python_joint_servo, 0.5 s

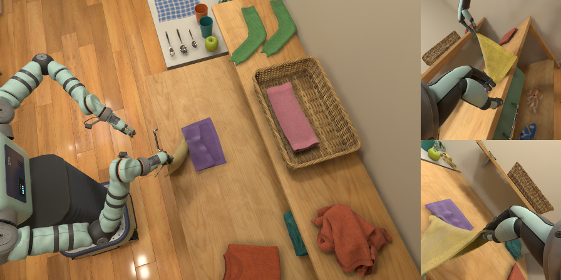R joints 58 15 -13 96 50 -109 56, 610 -87 1052, 24 5 -97, 95 20 25, 0, tips 13 32 105, 18 40 105, 7 44 107. L joints 46 68 -53 123 52 -42 47, 466 141 919, 23 -21 -95, -70 64 -31, 28, tips 12 -19 105, 18 -59 105, 4 -60 106. Torso joints 249. Base. Camera 700 -484 2130, 8 37 -93, 96 -29 -4
right.servo_j([1.011, 0.263, -0.223, 1.677, 0.873, -1.907, 0.977])
right.gripper.move(0.000)
right.move_thumb(0.013, 0.032, 0.105)
right.move_index(0.018, 0.040, 0.105)
right.move_middle(0.007, 0.044, 0.107)
left.servo_j([0.804, 1.181, -0.931, 2.152, 0.902, -0.730, 0.820])
left.gripper.move(0.028)
left.move_thumb(0.012, -0.019, 0.105)
left.move_index(0.018, -0.059, 0.105)
left.move_middle(0.004, -0.060, 0.106)
torso.move(0.249)
base.move(0.000, 0.000, 0.000)

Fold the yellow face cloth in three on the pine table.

right.servo_j([1.009, 0.261, -0.222, 1.689, 0.877, -1.921, 0.983])
right.move_thumb(0.016, 0.061, 0.092)
right.move_index(0.015, 0.023, 0.096)
right.move_middle(0.004, 0.033, 0.100)
left.servo_j([0.800, 1.186, -0.927, 2.161, 0.898, -0.732, 0.825])
base.move(0.002, 0.000, 0.000)
